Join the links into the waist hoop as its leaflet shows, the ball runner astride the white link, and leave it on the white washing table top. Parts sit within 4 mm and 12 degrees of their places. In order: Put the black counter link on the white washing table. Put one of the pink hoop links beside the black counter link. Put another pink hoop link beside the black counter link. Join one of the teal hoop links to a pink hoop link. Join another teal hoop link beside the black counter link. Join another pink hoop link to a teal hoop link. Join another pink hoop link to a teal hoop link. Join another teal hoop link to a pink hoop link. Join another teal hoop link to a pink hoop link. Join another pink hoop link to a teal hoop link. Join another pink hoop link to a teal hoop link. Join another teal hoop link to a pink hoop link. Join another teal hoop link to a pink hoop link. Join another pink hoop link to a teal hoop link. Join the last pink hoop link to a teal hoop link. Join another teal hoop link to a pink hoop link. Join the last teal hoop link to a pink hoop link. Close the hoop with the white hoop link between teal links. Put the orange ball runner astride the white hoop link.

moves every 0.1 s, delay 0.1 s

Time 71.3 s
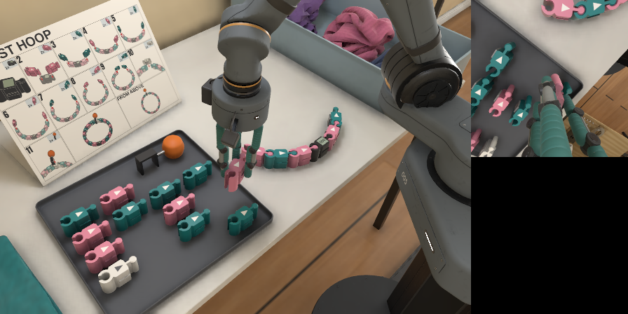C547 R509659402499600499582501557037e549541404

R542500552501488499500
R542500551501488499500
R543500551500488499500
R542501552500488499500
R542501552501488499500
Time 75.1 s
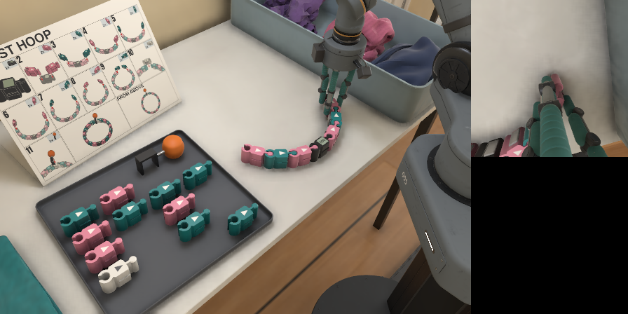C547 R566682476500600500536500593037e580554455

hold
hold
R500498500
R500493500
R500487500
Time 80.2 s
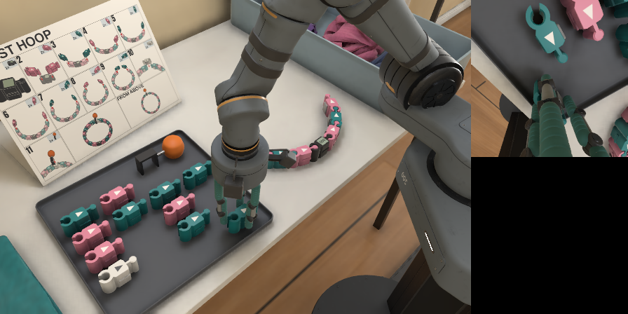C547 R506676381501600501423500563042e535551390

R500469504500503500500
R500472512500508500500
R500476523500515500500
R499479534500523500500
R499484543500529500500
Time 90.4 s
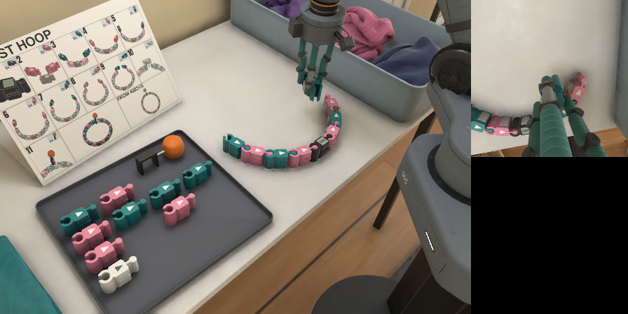C547 R553664477500600499517501599037e579548446

R524511533501487500500
R516511522501491500500
R509512512501495499500
R503510506
R500507502501499500500
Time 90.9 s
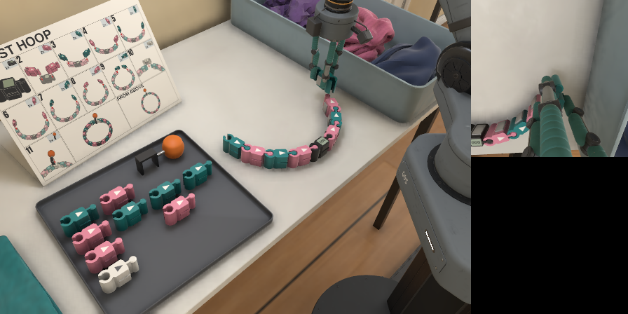C547 R561670488500600499503501600037e582553454

R499504500
R500501499
hold
hold
hold
R500501500500501500500
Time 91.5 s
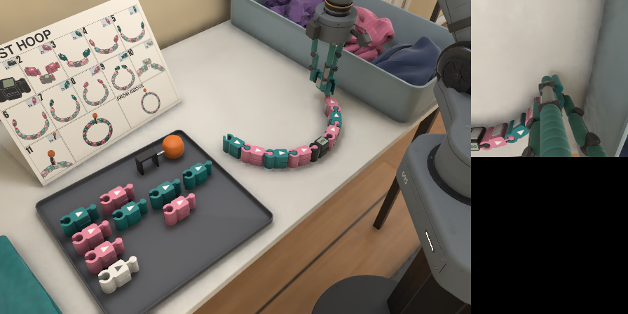C547 R561671488500600500502500600037e582553454

R499502499
R499505499
R500507500
R500510500
R500512500
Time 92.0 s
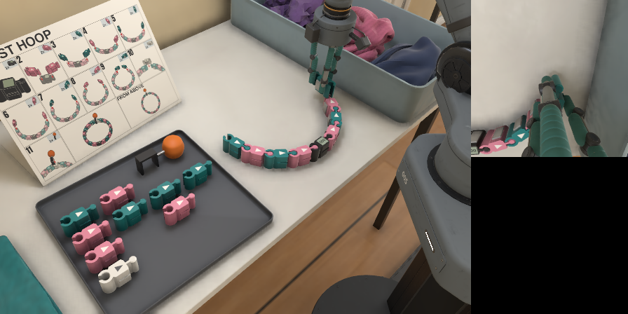C547 R561674488500600500503500600037e581555456

R500514500
R500515500
R500513501
R500511501
R500509501
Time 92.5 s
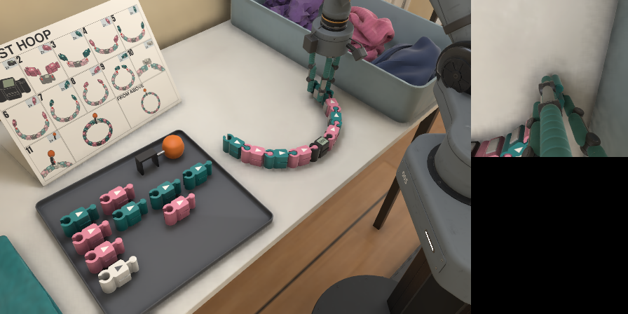C547 R561681488500600500503500600037e579559459

R500506500
R500503500
hold
R500502500
hold
R500500500500500500510
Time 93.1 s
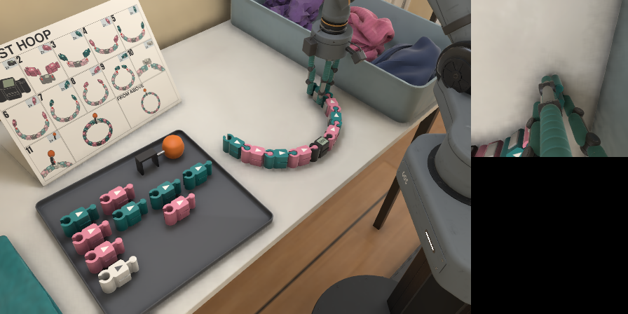C547 R561682488500600500503500600037e579560460

R500500500500500500508
hold
R500500500
R500499500
R500496500
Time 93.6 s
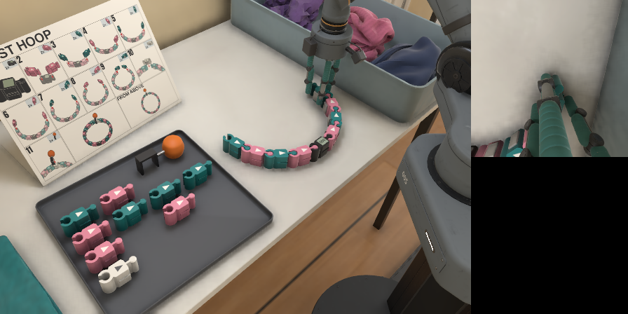C547 R561682488500600500503500600045e579560460

R500491500
R500484500
R499479498e500485491
R493476494500498500500
R483477487500494499503
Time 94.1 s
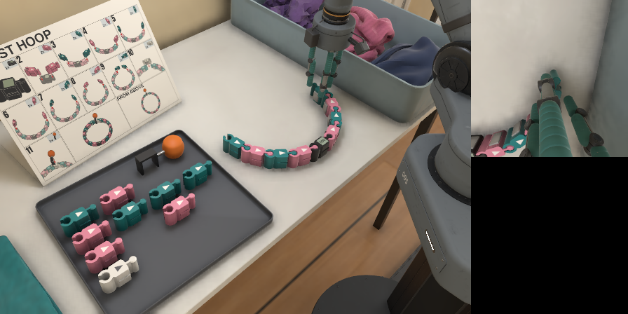C547 R559672487500600500501500600045e579554455

R472479478500489499500
R462483470499486500500
R453487464499483500500
R449490461500482499500
R448493459500481499500
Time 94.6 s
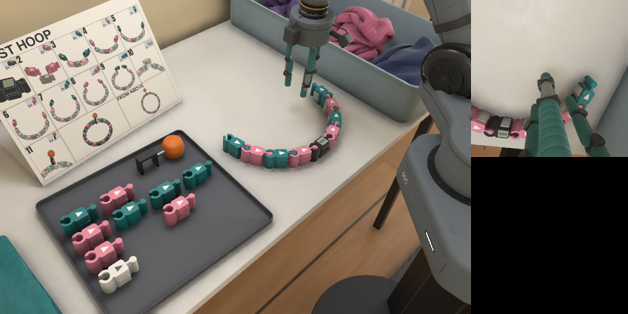C547 R539665471500600500475500597048e568548442

R448496459499481500500
R448498460499481501500
R448500460500481501500
R448500459500481500500
R448500459500481500500
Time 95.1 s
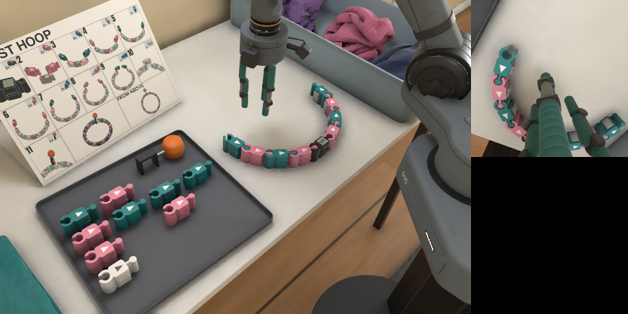C547 R509663446501600500440500580048e550549429

R447500459500480501500
R448501459499481501500
R448500459499481500500
R448500460500481500500
R448500460500481501500
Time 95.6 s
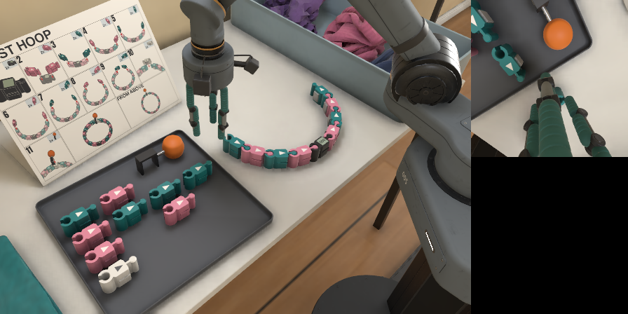C547 R481663423501600500415501553048e530555415

R448501459500481501500e467521475
R448502460500481501500
R448505460500481501500
R447509460500481501500
R449512460500481501500
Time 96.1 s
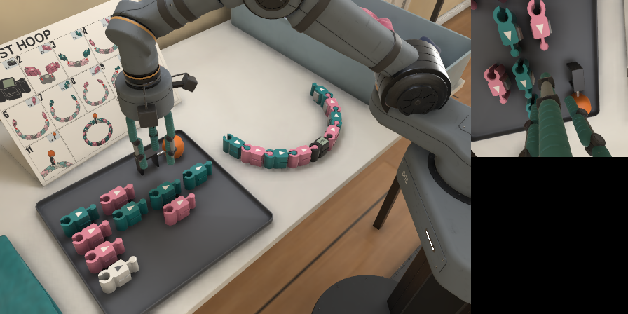C547 R457665403502600500403502523048e510570400

R456512465500484502500
R465510474500487502500
R476510484500492501500
R486511491501495501500
R493509497
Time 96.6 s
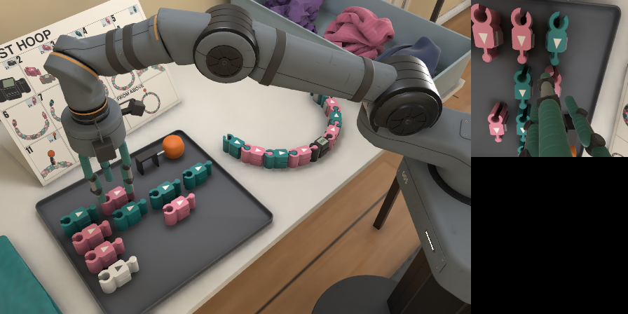C547 R441672389501600500400501502048e498586388

R497506500
hold
hold
hold
hold
R501509500499500500500
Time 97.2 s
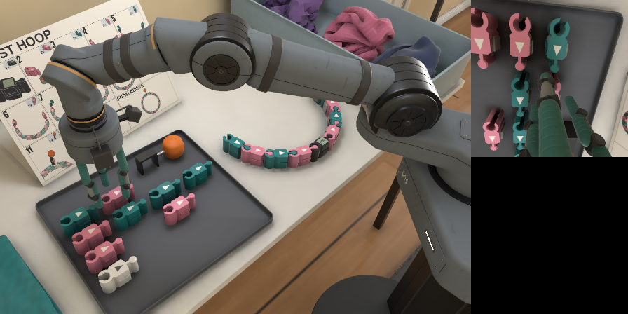C547 R440673389500600501400500502048e497587388

R501517500498499500500
R500520500
R499516500
R500510500
R500503500500500500481
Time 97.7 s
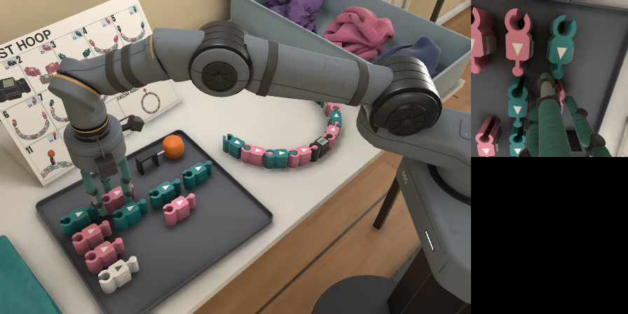C547 R440681389501600499400501501048e497591389

hold
hold
hold
hold
hold
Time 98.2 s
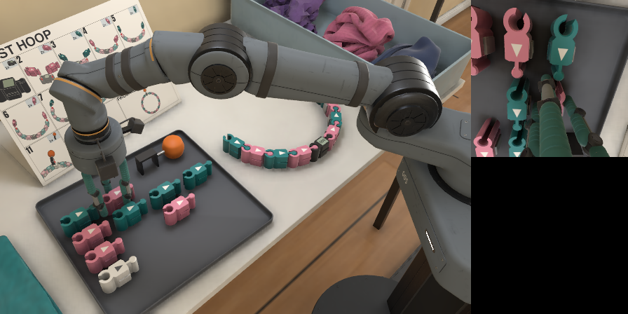C547 R440681389501600499400501501042e497591389

R500499500
R500493500
R500484500
R500474500
R502468501500501500500
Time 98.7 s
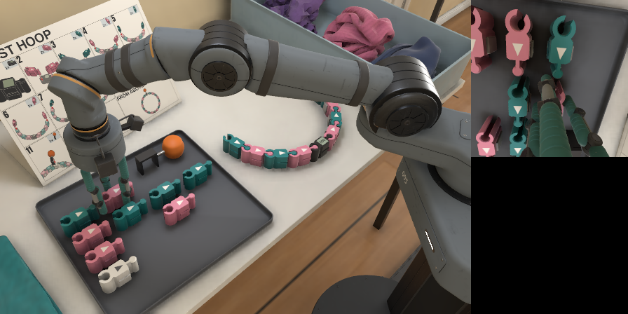C547 R440675389500600499400500501042e497588389

R507470506500506500500
R514474514500512500500
R523478524500520500500
R531480533500528499500e526470526
R538486539500534499500
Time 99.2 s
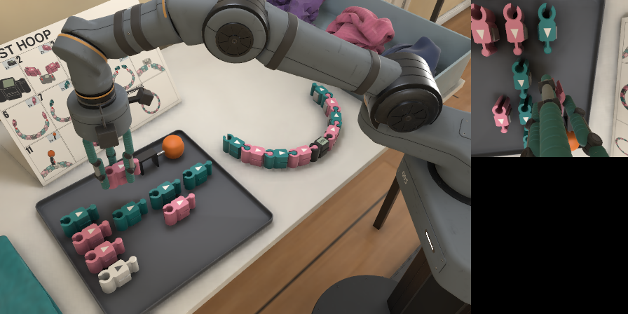C547 R447662397499600500403499524041e506572397

R541493543500536499500
R542498543500537499500
R542500543500538499500
R542501543500538500500
R542502544500538500500
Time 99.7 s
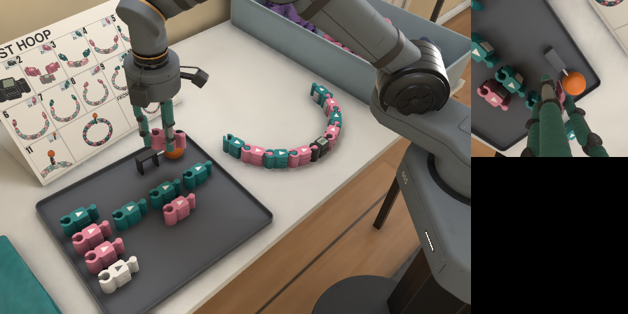C547 R471660422499600500446499584041e523559412

R542506544500538499500
R541512543500537499500
R535515536500532500500
R528514529500525500500
R519513519500517500500
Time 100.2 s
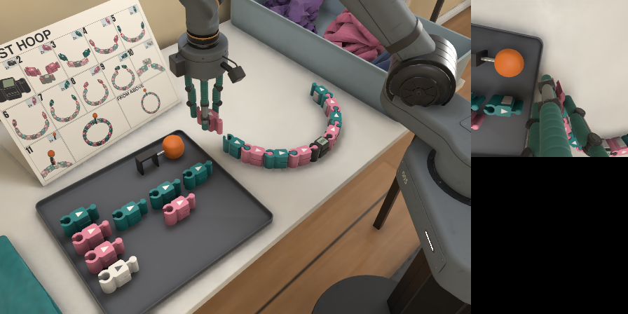C547 R490666443499600500505500600041e534556426

R511513511500510500500
R504511504
R501507501
R500503500
R500501500
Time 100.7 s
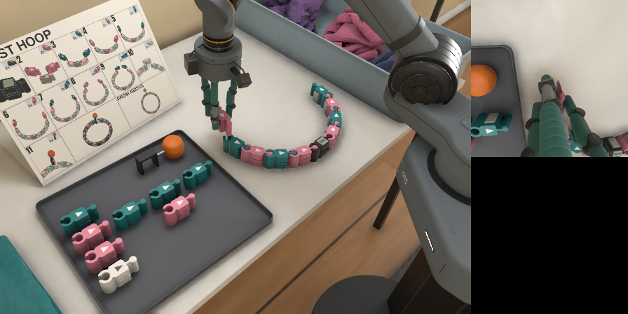C547 R493671447499600500514500599041e534558429

hold
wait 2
R500501499500501499500
R500502499500502499500
R500504499
R500507500
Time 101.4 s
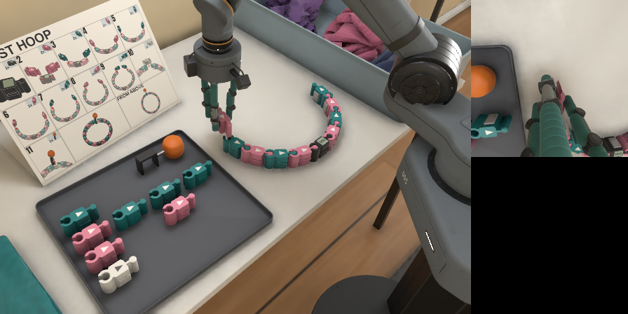C547 R493672446500600500516500599041e533559428

R500510500
R500513500
R500514500
R500514501
R500513501
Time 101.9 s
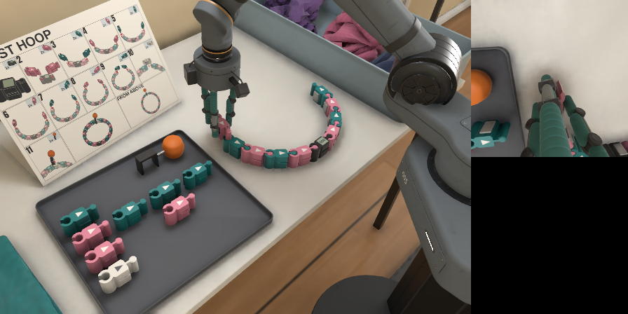C547 R493678446501600500516500599041e530562430

R500512501
R501509500
R500506500
hold
R500502500
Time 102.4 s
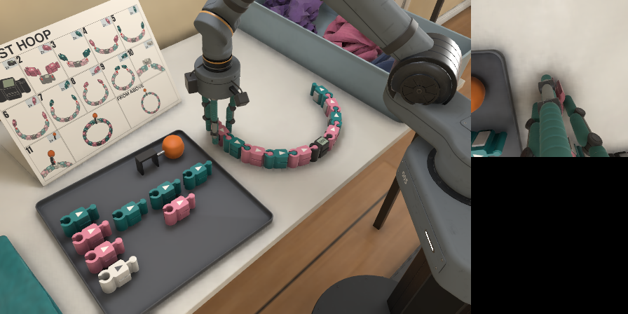C547 R493682447500600500516500599041e529565431

hold
hold
R500500500500500500510
R500500500500500500508
hold
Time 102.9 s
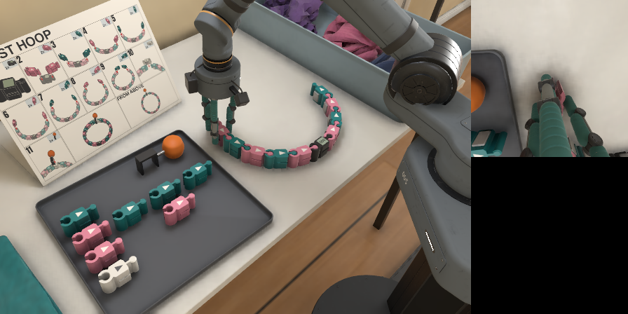C547 R493682447500600500516500599049e529565431

R500500500
R500498500
R500494500
R500488499
R500481499
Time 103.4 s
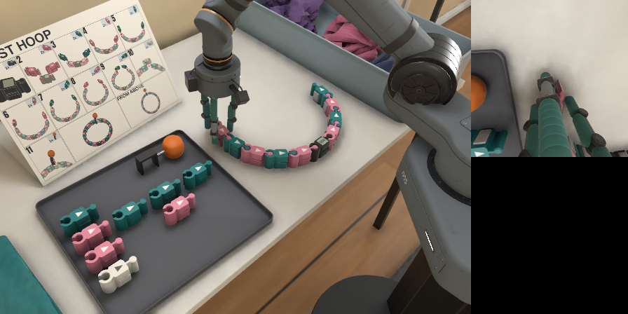C547 R493680446500600500516500599050e530563430

R499476496500503500500
R497473489500508500500
R493473477500515500497
R489475464500522500500
R486482455500529499500
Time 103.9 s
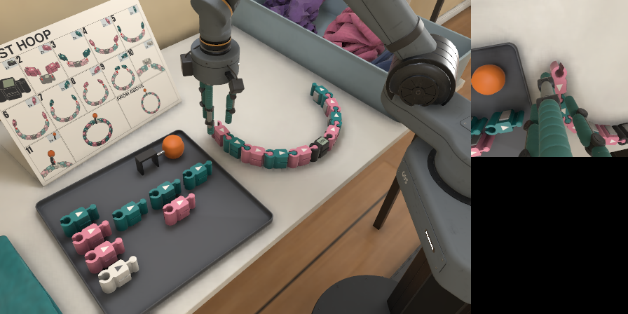C547 R490666437499600500536500593047e533554422

R484491449500533499500
R483497447500535500500
R483500446500535500500
R483503446499535500500
R483508446499536500500
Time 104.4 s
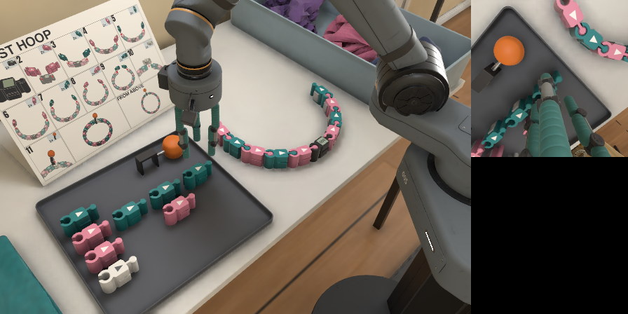C547 R482664409500600500585500553047e526551404

R485512451500533500500
R487514459500527501500
R491514470500520501500
R495512482499512501500
R497510491499506501500
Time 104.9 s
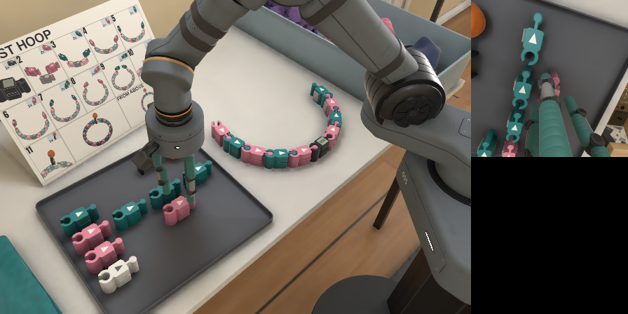C547 R477671389500600500599500511047e518555391

R499508497
R500505499
R500502500500500500500
hold
hold
R499501501
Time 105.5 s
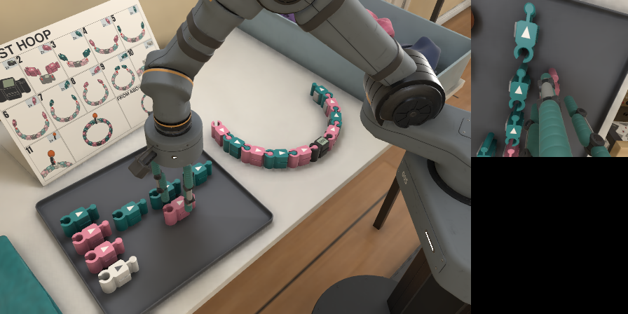C547 R476673388500600500600500510047e517556390

R499504502500500501500
R500510501
R501515500
R500517500e495512503
R499516500e495513503
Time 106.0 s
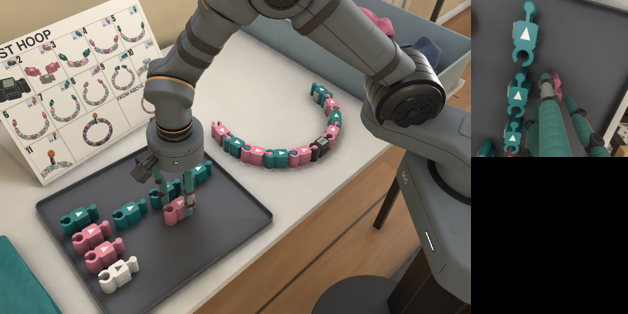C547 R476679388499600500600501510047e515560391

R500509501e496507501
R500503500499499500479
hold
hold
hold
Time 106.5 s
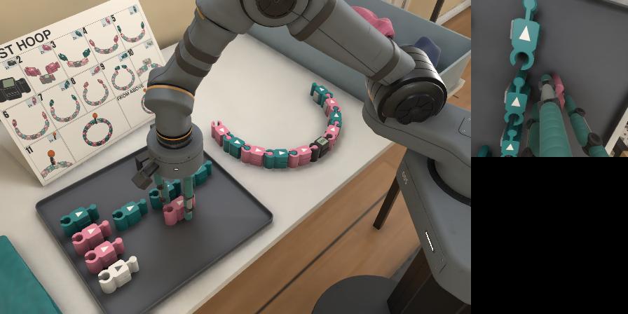C547 R476681389499600500599501510038e514562391

hold
hold
R500498500
R500492500
R500484500
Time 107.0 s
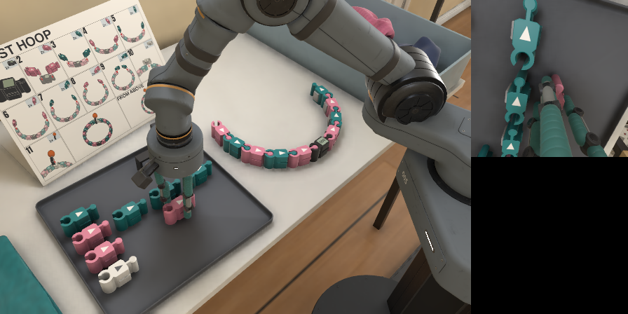C547 R476680389499600499599501510037e514561391

R501475500
R501469501
R505471507501497500500
R511476515501493500500
R520482527500487499500
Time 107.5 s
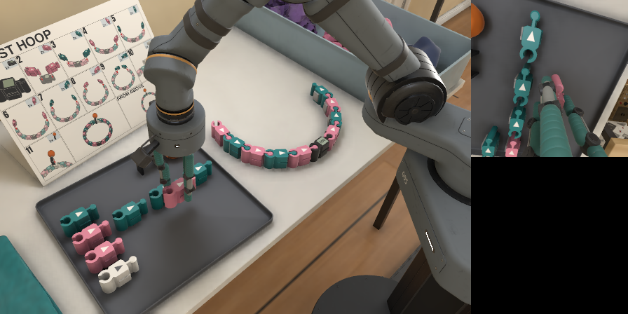C547 R478666392498600500599502515037e523552393

R527485538500482499500
R532487545500479499500
R535490548500477499500
R536494550500476499500
R537498551500476499500
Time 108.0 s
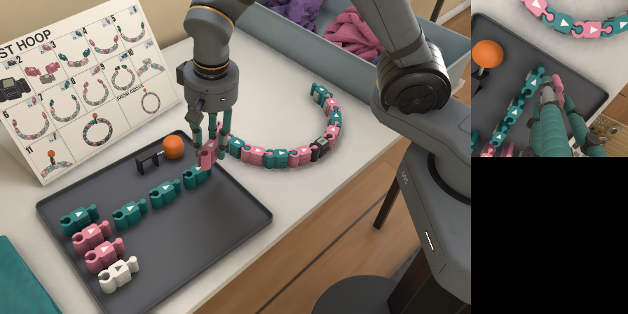C547 R497660419499600500583501556037e538545409

R537500550500476499500
R536500550501476499500
R536500550501476499500
R536500550501476499500
R536501550500476499500
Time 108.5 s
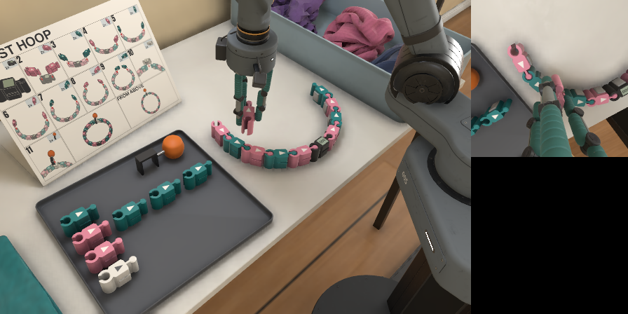C547 R516660446500600500550500586037e551544425

R536501550500476499500
R536501550500476500500
R536500550501476500500
R536502550501476500500
R536504549501476499500
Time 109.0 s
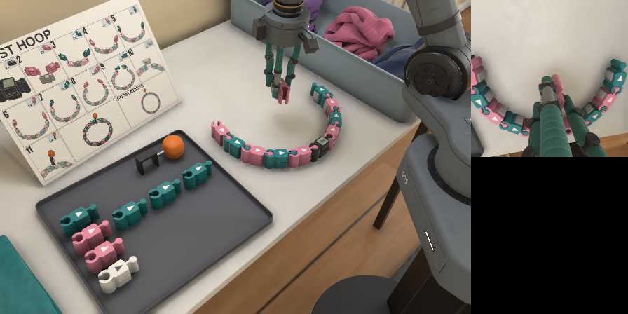C547 R532660471500600499513501599037e564547441

R536509550501476499500
R535512549501476500500
R531513542501479500500
R525511533501484500500
R515511522501489500500
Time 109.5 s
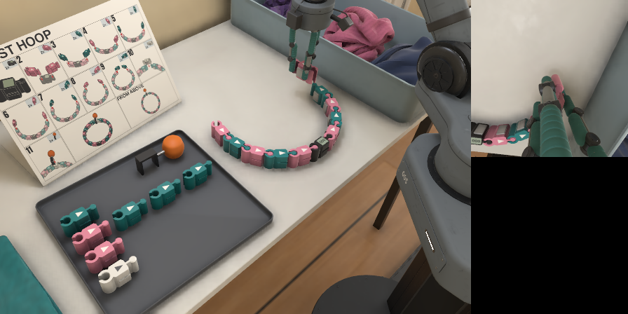C547 R550667496500600499472500596037e573555456

R508512512501494500500
R503511505501497500500
R501507502
R500503500
hold
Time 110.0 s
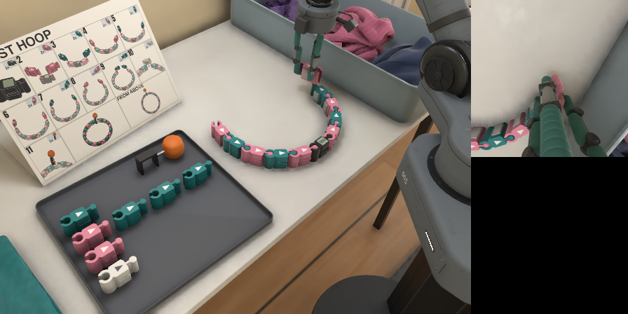C547 R551671498500600500468500595037e574558459

hold
hold
R500501499499500499500
R500502499
R499505500
R500508500
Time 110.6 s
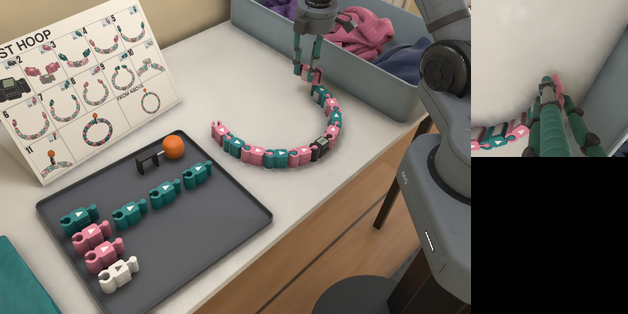C547 R551672498501600499468501595037e573559460

R500510500
R500512500
R500514501
R500515500
R500514500
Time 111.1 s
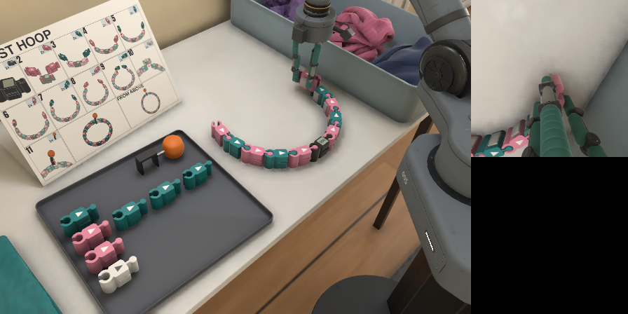C547 R551679498501600499468501595037e571563462

R500512500
R500508501
R500505501
R500503500
hold
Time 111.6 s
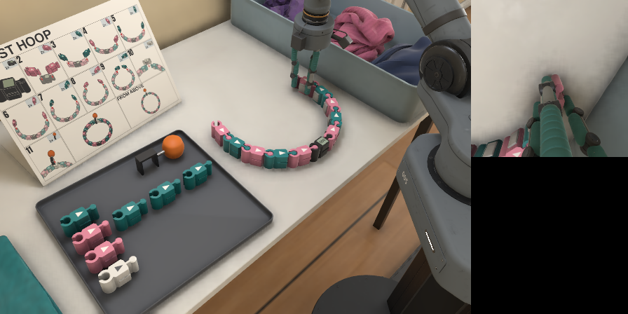C547 R551682498500600500468500595037e571565464

hold
R500500500500500500510
R500500500500500500508
hold
R500500500
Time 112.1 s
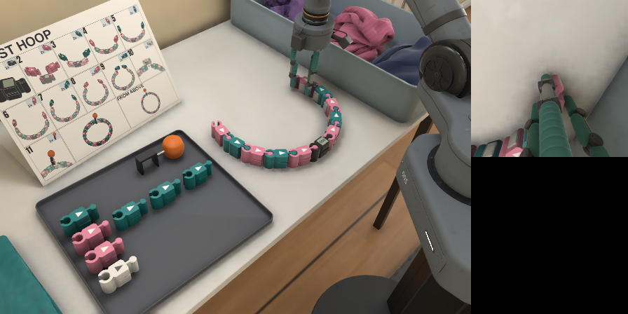C547 R551683498501600500468500595045e571565464

R500498500
R500494500
R500488499
R500481499499500500500
R497477496
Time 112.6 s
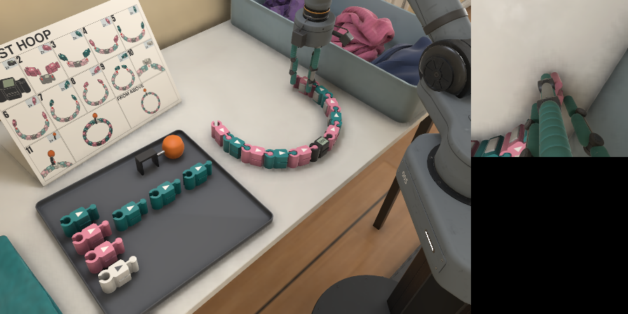C547 R551678498500600499468501595045e572562462

R491476490500499500500
R481478479500497500507
R470481469500495500500
R462485460500494499500
R458488455499494499500
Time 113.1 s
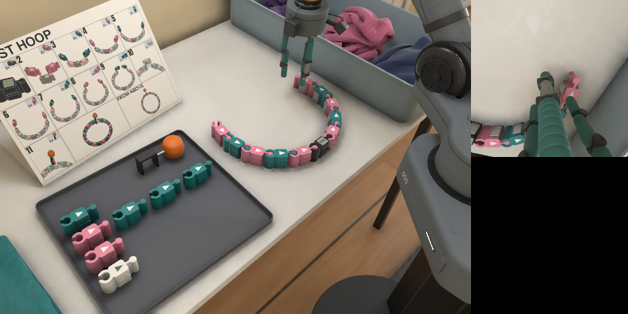C547 R537666482501600500461500592052e566553451

R455491452499493500500
R455495452499493500500
R455498452499493500500
R455499452500493500500
R455500452500493500500
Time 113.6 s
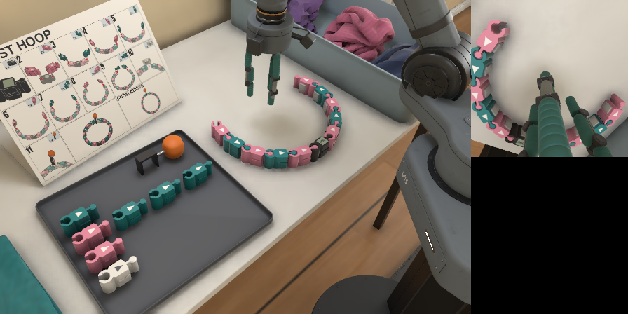C547 R516664458501600500450500587052e551549435

R455500451499493500500
R455500452499494501500
R455500452499494501500
R456500452500493501500
R455500452500493501500
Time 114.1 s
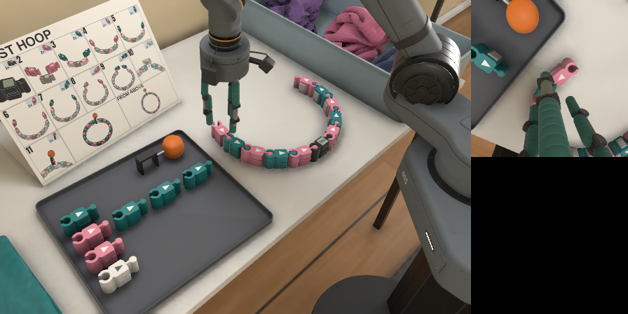C547 R493664432501600500440501580052e535552419

R455500452500493500500
R455500452500493500500
R455501452500493501500
R455503452499493501500e471520472
R455507453500493501500e469525471
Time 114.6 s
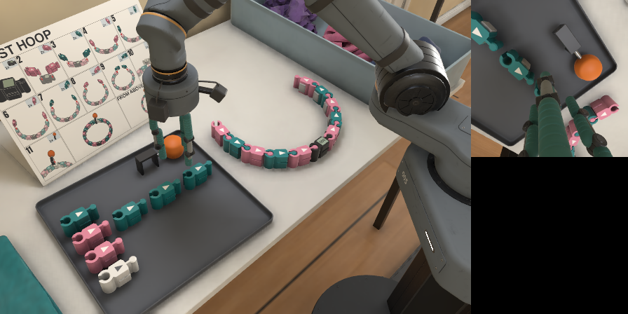C547 R469664405501600500430501572052e518560402

R455511453500493501500
R458512455500494501500
R465511463500495501500
R475510474500496502500
R485510486
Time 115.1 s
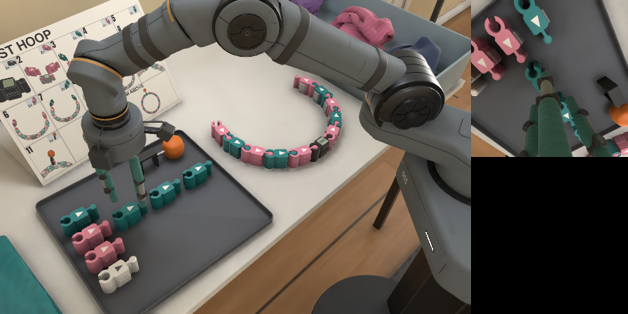C547 R450670383502600500423501564052e504574387

R492509493500499501500
R496508498
R499505500
R500502501
hold
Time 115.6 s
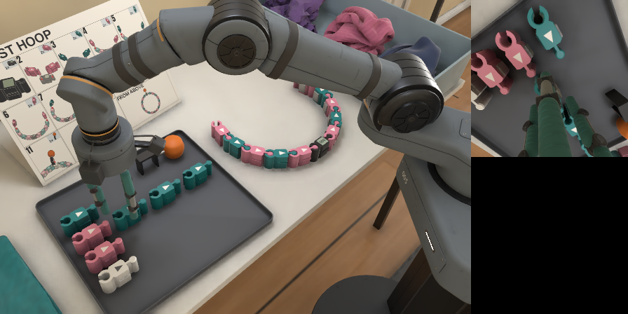C547 R448673381501600500423501563052e502577385

hold
R500508500499499501500
R500517500
R500520500
R499517499
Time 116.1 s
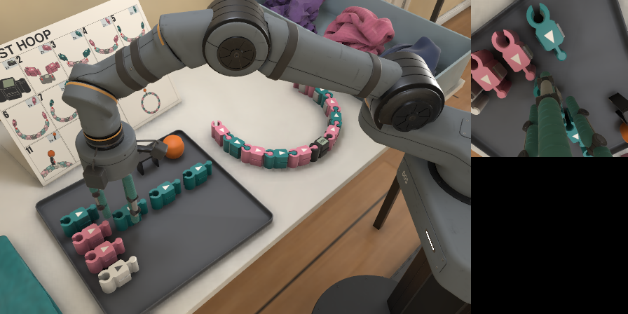C547 R448679381500600499422501563052e501580386

R499509499
R500503500500500500478
hold
hold
hold
